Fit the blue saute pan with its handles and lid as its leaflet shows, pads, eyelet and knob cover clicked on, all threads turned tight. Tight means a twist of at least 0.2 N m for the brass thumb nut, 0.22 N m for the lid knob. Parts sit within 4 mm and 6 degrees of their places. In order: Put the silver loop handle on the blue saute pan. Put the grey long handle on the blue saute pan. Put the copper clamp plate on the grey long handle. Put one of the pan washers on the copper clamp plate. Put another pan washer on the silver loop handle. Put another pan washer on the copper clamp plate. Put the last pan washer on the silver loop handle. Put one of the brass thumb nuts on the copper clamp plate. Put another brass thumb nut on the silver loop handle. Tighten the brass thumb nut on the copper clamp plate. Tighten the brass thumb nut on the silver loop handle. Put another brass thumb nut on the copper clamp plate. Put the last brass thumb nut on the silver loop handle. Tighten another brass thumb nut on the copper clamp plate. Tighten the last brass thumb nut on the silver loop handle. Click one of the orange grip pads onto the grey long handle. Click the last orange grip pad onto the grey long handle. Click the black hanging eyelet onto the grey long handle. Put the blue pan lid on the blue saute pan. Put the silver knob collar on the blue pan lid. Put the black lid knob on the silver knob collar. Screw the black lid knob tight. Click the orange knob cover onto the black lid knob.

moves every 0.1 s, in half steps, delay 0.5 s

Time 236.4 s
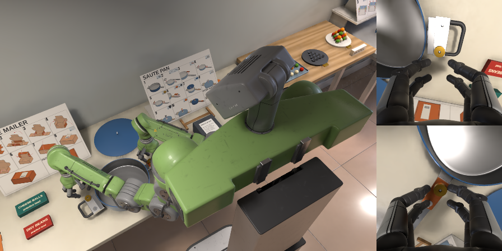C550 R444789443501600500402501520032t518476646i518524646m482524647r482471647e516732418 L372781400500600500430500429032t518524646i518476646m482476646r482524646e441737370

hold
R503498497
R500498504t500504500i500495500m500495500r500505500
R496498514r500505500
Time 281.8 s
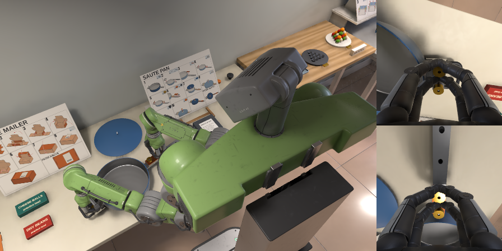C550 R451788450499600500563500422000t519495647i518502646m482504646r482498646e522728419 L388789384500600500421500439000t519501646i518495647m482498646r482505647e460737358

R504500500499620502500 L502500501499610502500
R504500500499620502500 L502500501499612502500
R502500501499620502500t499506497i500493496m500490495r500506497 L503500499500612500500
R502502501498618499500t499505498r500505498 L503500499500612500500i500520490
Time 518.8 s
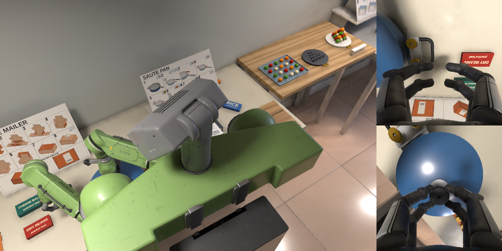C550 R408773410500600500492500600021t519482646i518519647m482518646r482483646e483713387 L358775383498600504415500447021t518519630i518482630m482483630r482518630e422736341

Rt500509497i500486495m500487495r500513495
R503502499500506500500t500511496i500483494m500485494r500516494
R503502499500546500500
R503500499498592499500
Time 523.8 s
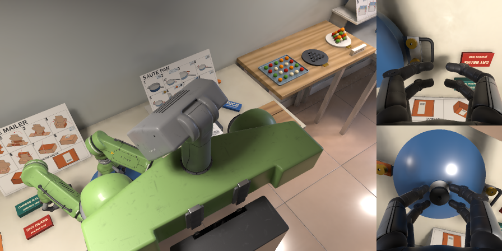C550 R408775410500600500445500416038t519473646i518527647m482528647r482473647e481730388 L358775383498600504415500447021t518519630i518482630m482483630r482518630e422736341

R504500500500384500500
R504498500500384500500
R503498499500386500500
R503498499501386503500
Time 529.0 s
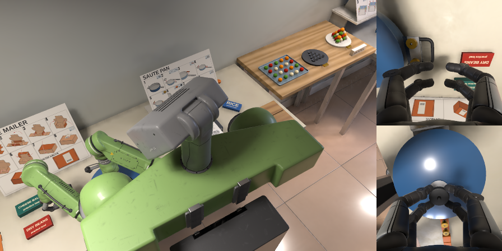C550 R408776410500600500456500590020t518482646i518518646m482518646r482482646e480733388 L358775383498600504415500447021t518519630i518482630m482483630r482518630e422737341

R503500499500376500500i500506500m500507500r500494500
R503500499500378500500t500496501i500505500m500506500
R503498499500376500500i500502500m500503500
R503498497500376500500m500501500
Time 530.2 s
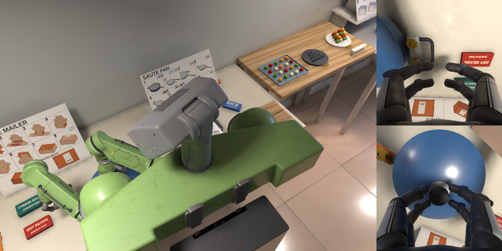C550 R408776410500600500467500405037t519473647i518527646m482527646r482473647e481729388 L358775383498600504415500447021t518519630i518482630m482483630r482518630e422737341

R503498499500378500500
R503498499502378501500
R503498499502376501500
R504498500500376500500
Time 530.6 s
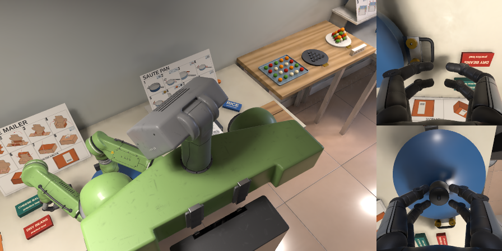C550 R408775410500600500553500415037t519473647i518527646m482527646r482473647e481726388 L358775383498600504415500447021t518519630i518482630m482483630r482518630e422737341

R504496500500378500500
R503498499500378500500
R503500499500376500500t500503500i500498500m500498500r500503500
R503498499500378500500t500505500i500495500m500496500r500505500
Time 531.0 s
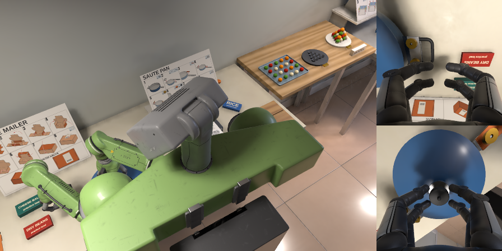C550 R408776410500600500599500488037t519473647i518527646m482527646r482473647e482723388 L358775383498600504415500447021t518519630i518482630m482483630r482518630e422737341

R503498499500386500500t500505500m500496500
R503498499499428502500t500505500i500495500m500496500r500505500
Rt500505500i500495500m500496500r500505500
R503498499500502500500t500505500i500495500m500496500r500505500
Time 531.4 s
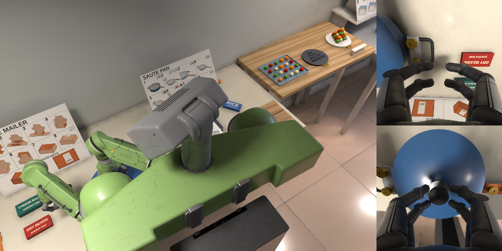C550 R408775410500600500571500570037t519473647i518527646m482527646r482473647e482720387 L358775383498600504415500447021t518519630i518482630m482483630r482518630e422737341

R503498499500514500500t500500499i500499500m500496500r500502500
R504498500500550500500i500501500m500496501r500499500
R504500500500588500500t500504499i500496499m500497499r500504499
R503500499500612500500t500510498i500489497m500492497r500510497
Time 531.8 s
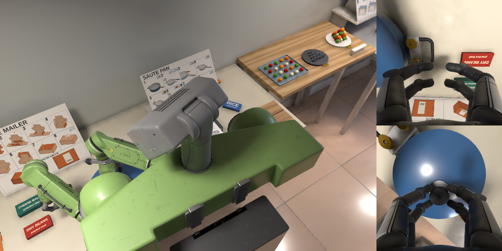C550 R408776410500600500504500600027t519479647i518522646m482524646r482478647e483717387 L358775383498600504415500447021t518519630i518482630m482483630r482518630e422737341

R503498499500620500500t500514496i500483494m500487495r500516494
R503498499500622500500t500514495i500482493m500486494r500517493
R504498502500624500500
R504498500500624500500r500515494
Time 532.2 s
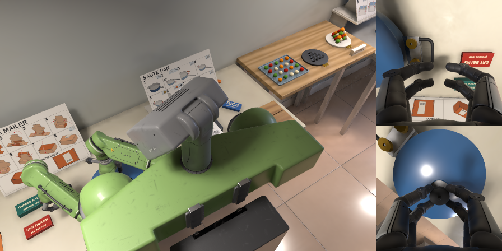C550 R408775410500600500518500598026t519479647i518521647m482520647r482480647e483718387 L358775383498600504415500447021t518519630i518482630m482483630r482518630e422737341

R504498500500622500500
R503498499500622500500
R503498499500622500500
R503498499500624500500
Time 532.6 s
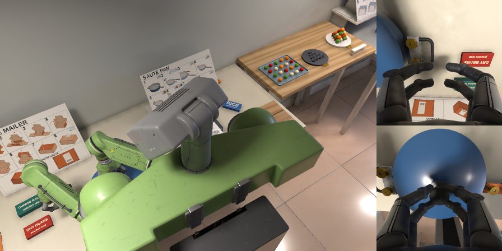C550 R408776410500600500585500552021t519482647i518519646m482518646r482483646e482721387 L358776383498600504415500447021t518519630i518482630m482483630r482518630e422737341

R503498497500624500500
R503498497499622502500
R503498497499622502500
R503498499498622499500
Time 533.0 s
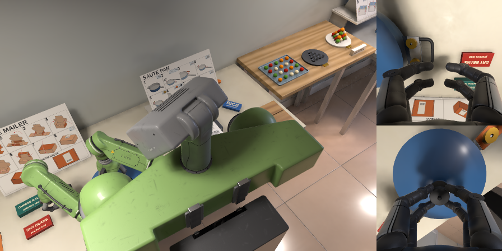C550 R408776410500600500594500466021t519482646i518519646m482518646r482483646e482725388 L358775383498600504415500447021t518519630i518482630m482483630r482518630e422737341

R503498499498622499500
R503498499500624500500
R503498499499624502500
R503498499499622502500
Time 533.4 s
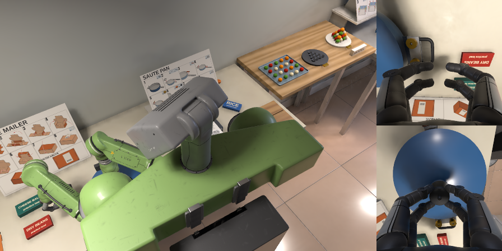C550 R408776410500600500532501405021t519482646i518519646m482518646r482483646e481728388 L358776383498600504415500447021t518519630i518482630m482483630r482518630e422737341

R503498499500622500500
R503498499500622500500
R503498499500622500500
R503498499500624500500
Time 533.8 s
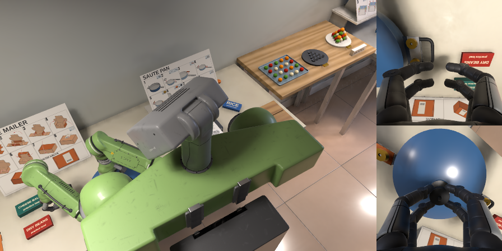C550 R408776410500600500446500416021t519482646i518519646m482518646r482483646e481730388 L358775383498600504415500447021t518519630i518482630m482483630r482518630e422737341

R503498499502624501500
R503498499501622503500
R502498501499614502500
R502498501500574500500
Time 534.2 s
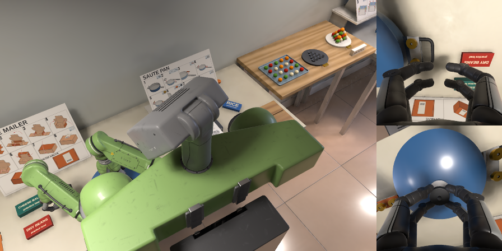C550 R408776410500600500401500488021t519482646i518519646m482518646r482483646e480732388 L358775383498600504415500447021t518519630i518482630m482483630r482518630e422737341

hold
hold
hold
Rt500506498i500491497m500493498r500507498
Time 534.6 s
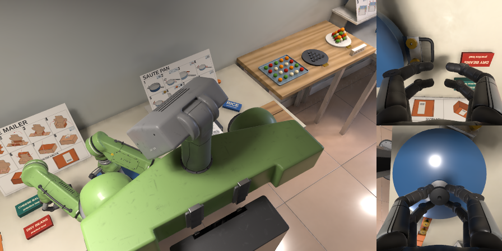C550 R408776410500600500428500570021t519482646i518519646m482518646r482483646e480733388 L358775383498600504415500447021t518519630i518482630m482483630r482518630e422737341

R503498499500490500500t500499500i500499500m500499500r500501500
R503498499500450500500i500501500m500501500r500499500
R503498499500406500500t500499500i500501500m500502500r500499500
R503498499502384501500t500498500i500502500m500502500r500498500
R503498499502380501500t500497500i500502500m500503500r500498500
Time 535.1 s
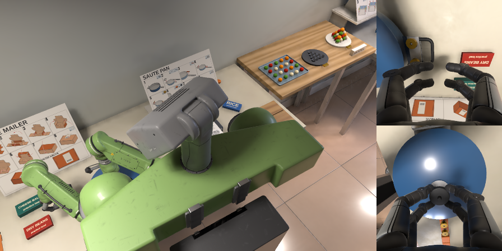C550 R408776410500600500455500589021t519482646i518519646m482518646r482483646e480733388 L358775383498600504415500447021t518519630i518482630m482483630r482518630e422737341

R503498499500378500500t499492500i500507500m500508500r500492500
R503500499500378500500i500506500m500508501
R503498499500378500500t499496500i500503500m500505501
R505498498500378500500m500501500r500498500
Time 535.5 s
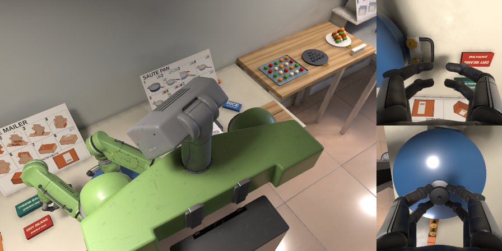C550 R408776410500600500427500568025t519481647i518521647m482519646r482481647e480733388 L358775383498600504415500447021t518519630i518482630m482483630r482518630e422737341

R504498500500376500500
R503498499500378500500
R503500499500378500500
R503498499502378501500
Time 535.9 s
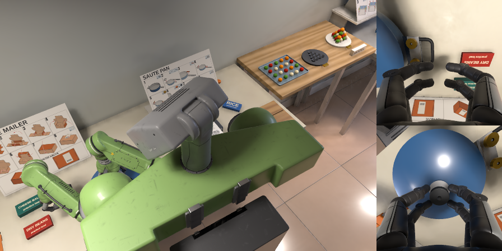C550 R408776410499600500401499487037t519474647i518527647m482526646r482475647e480732388 L358775383498600504415500447021t518519630i518482630m482483630r482518630e422737341

R503498499502378501500
R503498497500378500500
R503498499500378500500
R504500500500378500500
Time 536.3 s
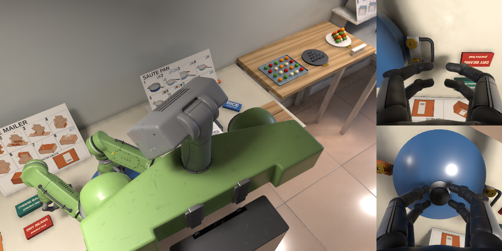C550 R408776410500600500448499415038t518473647i518527647m482527646r482473647e481730388 L358775383498600504415500447021t518519630i518482630m482483630r482518630e422737341

R503498499502378501500
R503498499502378501500
R503498499500378500500
R504498500500378500500
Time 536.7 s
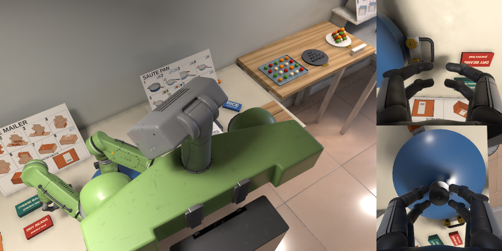C550 R408776410500600500533500406038t518473647i518527647m482527646r482473647e481728388 L358775383498600504415500447021t518519630i518482630m482483630r482518630e422737341

R502498501500378500500
R503500499500378500500
R503498499499378502500
R505498498499378502500t500503500i500497500m500498500r500503500
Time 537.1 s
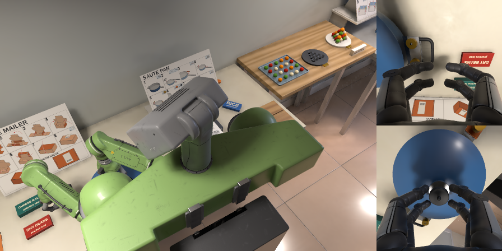C550 R408776410500600500594500466038t518473647i518527647m482527646r482473647e482726388 L358775383498600504415500447021t518519630i518482630m482483630r482518630e422737341

R503498499502378501500t500505500i500495500m500496500r500505500
R503498499502386501500t500505500i500495500m500496500r500505500
R503498499500430500500t500505500i500495500m500496500r500505500
Rt500505500i500495500m500496500r500505500
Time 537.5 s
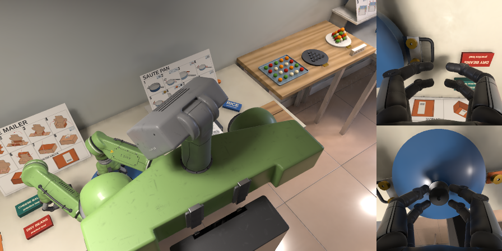C550 R408776410500600500585500552038t518473647i518527647m482527646r482473647e482722388 L358775383498600504415500447021t518519630i518482630m482483630r482518630e422737341

R503498499500500500500t500505500i500494500m500496500r500505500
R504498500500512500500t500500499i500499500m500496501r500505500
R504498500500550500500t500499499m500496500r500500499
R504500500500590500500t500506498i500493497m500496498r500505498
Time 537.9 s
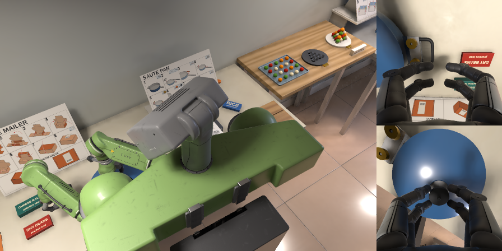C550 R408776410500600500515500599030t518477647i518523647m482524646r482477647e482719387 L358775383498600504415500447021t518519630i518482630m482483630r482518630e422737341

R503500499500614500500t500511497i500487495m500491496r500511496
R503498499500620500500t500515495i500482493m500486494r500518493
R503498499500622500500i500482494m500486495r500517494
R503498499500622500500m500486495
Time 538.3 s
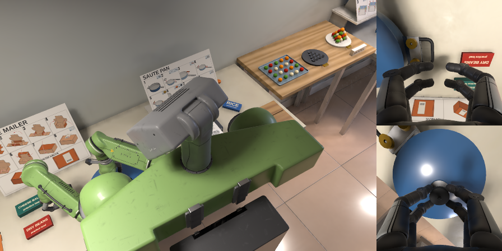C550 R408776410500600500508500600025t518480647i518521648m482520647r482481647e482719387 L358775383498600504415500447021t518519630i518482630m482483630r482518630e422737341

R504498500500622500500r500514495
R504498500502624501500
R504498500500624500500
R503498499500622500500
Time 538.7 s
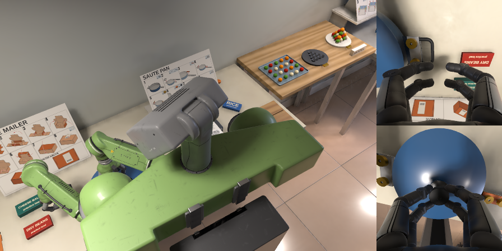C550 R408776410500600500573500568022t518481646i518520646m482518646r482483646e482722388 L358775383498600504415500447021t518519630i518482630m482483630r482518630e422737341

R503498499500622500500
R503498499500622500500
R503498499499624502500
R503498499499624502500
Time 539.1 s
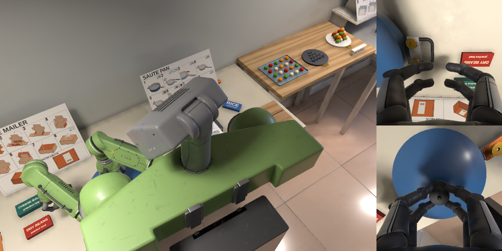C550 R408776410500600500599500486022t519481646i518519647m482518646r482483646e482725388 L358776383498600504415500447021t518519630i518482630m482483630r482518630e422737341

R503498497500622500500
R503498497500622500500
R503498497500622500500
R503498499500622500500
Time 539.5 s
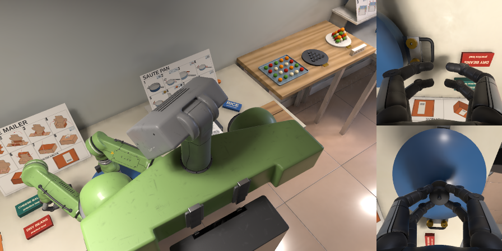C550 R408776410500600500552500414022t519481646i518519647m482518646r482483646e481728388 L358775383498600504415500447021t518519630i518482630m482483630r482518630e422737341

R503498499499622502500
R503498499499622502500
R503498499500624500500
R503498499500624500500
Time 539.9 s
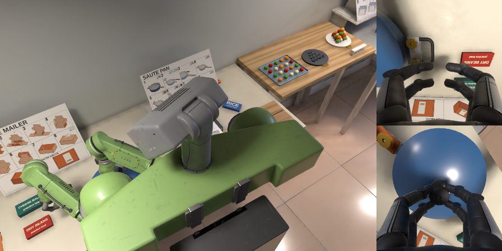C550 R408776410500600500465500406022t519481646i518519647m482518646r482483646e481730388 L358775383498600504415500447021t518519630i518482630m482483630r482518630e422737341

R501498498500622500500
R503498499499622502500
R503498499499624502500
R503498499500616500500
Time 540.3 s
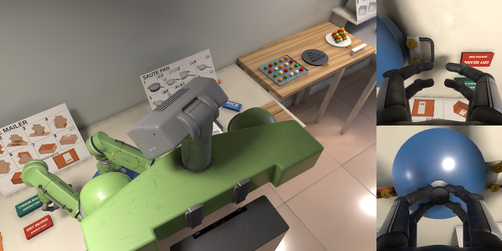C550 R408776410500600500405500468022t519481646i518519647m482518646r482483646e481732388 L358775383498600504415500447021t518519630i518482630m482483630r482518630e422737341

R502498501500572500500
R502498501502528501500
Rt500511496i500484494m500489496r500512495
Rt500509497i500487495m500492497r500510496
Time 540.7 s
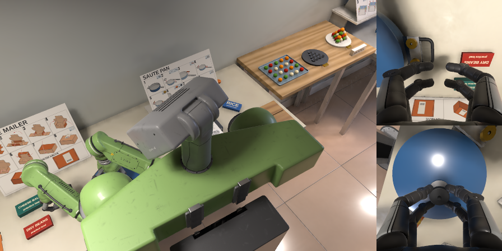C550 R408776410500600500415500553022t519481646i518519647m482518646r482483646e480733388 L358775383498600504415500447021t518519630i518482630m482483630r482518630e422737341

R504498500500498500500t500507498i500490497m500494498r500507498
Rt500502499i500497499m500498499r500503499
R503498499500488500500t500499500i500500501m500501500r500499500
R503498499500448500500t500499500i500501500r500499500
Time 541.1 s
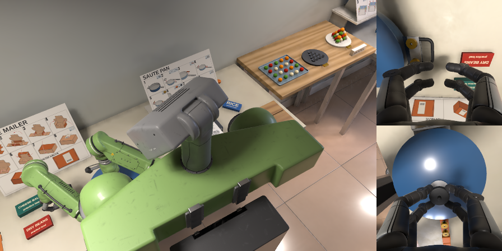C550 R408776410500600500456500590022t519481646i518519647m482518646r482483646e480734388 L358775383498600504415500447021t518519630i518482630m482483630r482518630e422737341

R503498499500408500500t500498500i500501500m500502500r500499500
R503500499500386500500t500498500i500502499m500502500r500498500
R504500500500378500500t500494500i500505499m500506500r500493500
R503498499500378500500t499494500i500505500m500508501r500493500
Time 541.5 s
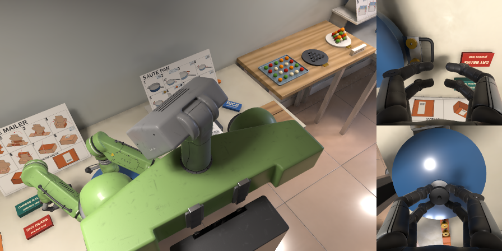C550 R408776410500600500456500590023t519481647i518520647m482518646r482482646e480734388 L358776383498600504415500447021t518519630i518482630m482483630r482518630e422737341

R503498499500378500500i500504500m500506501
R503498497500376500500t500499500
R504498500502376501500
R503498499502378501500
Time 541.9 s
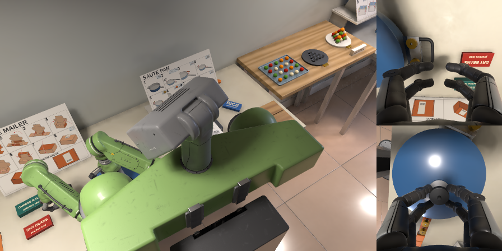C550 R408776410500600500415500552028t519478647i518522647m482520646r482480647e480733388 L358775383498600504415500447021t518519630i518482630m482483630r482518630e422737341

R503498499500378500500
R503498499500378500500
R504500500500378500500
R503498499502378501500
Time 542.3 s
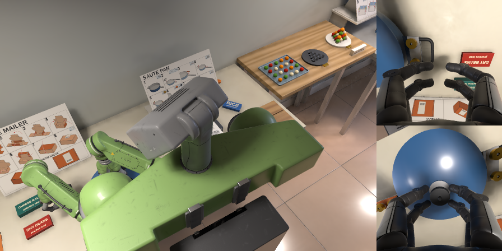C550 R408776410500600500406500466038t518473647i518527647m482527647r482473647e480732388 L358775383498600504415500447021t518519630i518482630m482483630r482518630e422737341

R503496499502378501500
R503498497500376500500
R503498499500376500500
R503500499500378500500
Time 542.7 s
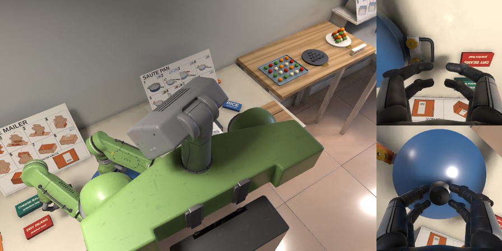C550 R408776410499600500467500406038t519473647i518527647m482527647r482473647e481730388 L358775383498600504415500447021t518519630i518482630m482483630r482518630e422737341

R503498499502378501500
R503498499502378501500
R504498500500378500500
R504498500500376500500
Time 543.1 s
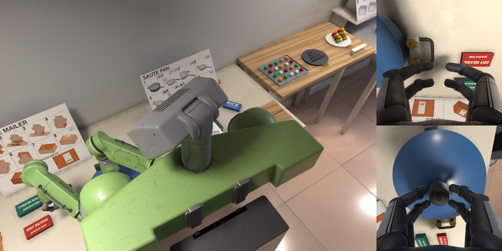C550 R408776410500600500553500415038t519473647i518527647m482527647r482473647e481728388 L358775383498600504415500447021t518519630i518482630m482483630r482518630e422737341

R502498501502376501500
R503498499500378500500
R503498499500378500500t500503500i500497500m500497500r500503500
R503498499500378500500t500505500i500495500m500495500r500505500
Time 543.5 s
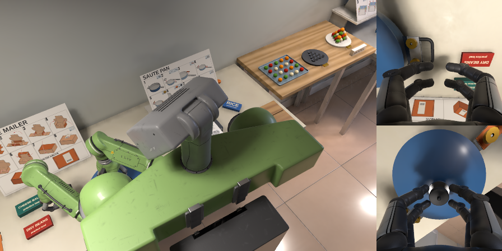C550 R408776410500600500599500488038t519473647i518527647m482527647r482473647e482726388 L358775383498600504415500447021t518519630i518482630m482483630r482518630e422737341

R503498499500386500500t500505500i500495500m500495500r500505500
R503498499499428502500t500505500i500495500m500495500r500505500
R504498500499476502500t500505500i500495500m500495500r500505500
R504500500500500500500t499500500i500495500m500495500r500505500
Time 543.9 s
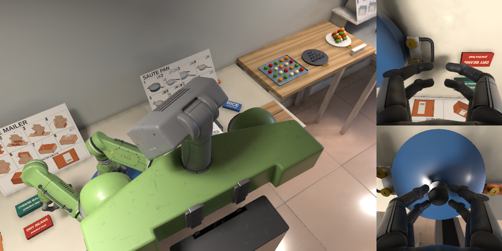C550 R408776410500600500571500570038t519473647i518527647m482527647r482473647e482723388 L358775383498600504415500447021t518519630i518482630m482483630r482518630e422737341

R504498500500512500500t500499500i500495500m500495500r500505500
R504498500500550500500t500502500i500499500m500499500r500501500
R503500499500590500500t500515495i500482493m500482493r500518493
R503500499500614500500t500527488i500466482m500467482r500534482
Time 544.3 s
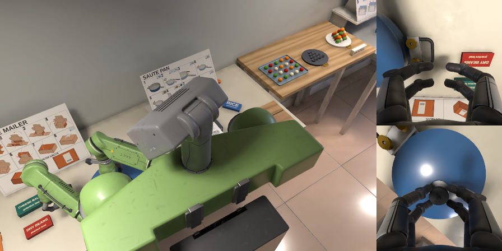C550 R408776410500600500505500600027t519479647i518522647m482522647r482478647e482720387 L358775383498600504415500447021t518519630i518482630m482483630r482518630e422737341

R503502499500622500500t500534481i500456471m500457471r500544471
R503502499500624500500
R504502500500624500500m500459473
R504502502500624500500t498530483i500458473m500460474r500542473
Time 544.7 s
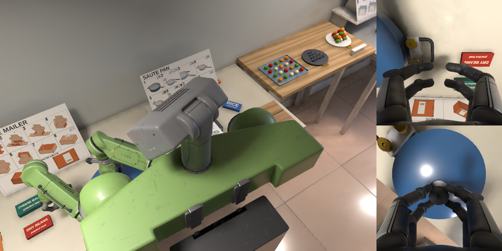C550 R408776410500600500519500598025t519478647i518519647m482519647r482481647e482720388 L358775383498600504415500447021t518519630i518482630m482483630r482518630e422737341

R504504502500624500500
R504504502500622500500
R504506502500622500500
R504506502498624499500
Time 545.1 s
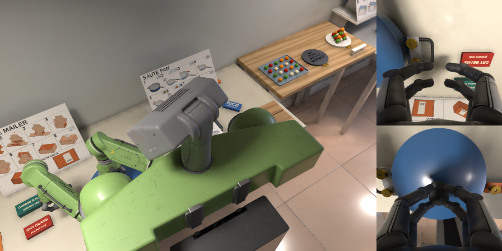C550 R408776410500600500586500550018t520483646i518517646m482515645r482484646e482724388 L358775383498600504415500447021t518519630i518482630m482483630r482518630e422737341

R504508500498624499500
R506508501500624500500
R506508501500624500500
R506508501498622499500
